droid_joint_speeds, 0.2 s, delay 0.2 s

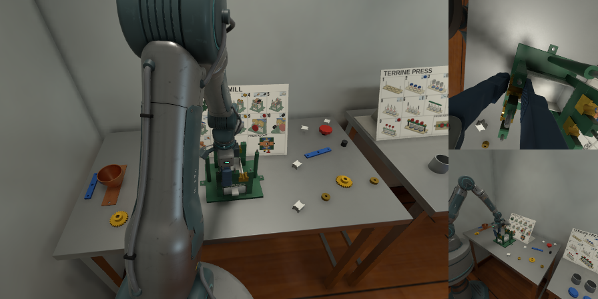R joints 17 25 122 -1 32 75, 459 -130 104, 0 -1 -100, 100 0 0, 26. Torso joints 192. Base. Camera -79 -86 713, 74 -6 -67, -10 -100 -2

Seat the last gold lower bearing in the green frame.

[0.01, 0.01, -0.01, 0.00, 0.00, -0.01, 0.61, 0.000, 0.000, 0.000, 0.00]
